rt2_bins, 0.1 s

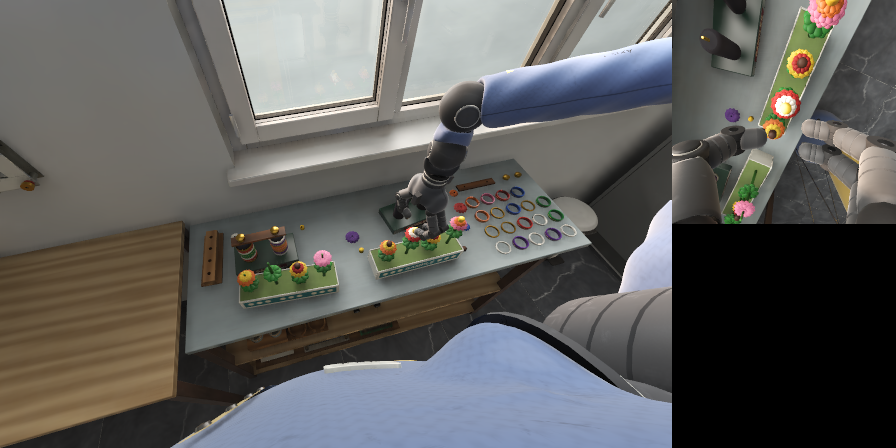R 510 -361 991, 0 4 -100, -95 -32 -1, 38, tips 0 -31 159, 15 30 160, -15 29 160. Base. Head -15 55. Camera 125 -27 1653, 55 -14 -82, -26 -97 0

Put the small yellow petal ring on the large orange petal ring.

0 127 109 128 128 128 128 191 128 128 128 128 128 128 128 128 128 128 128 128 128 128
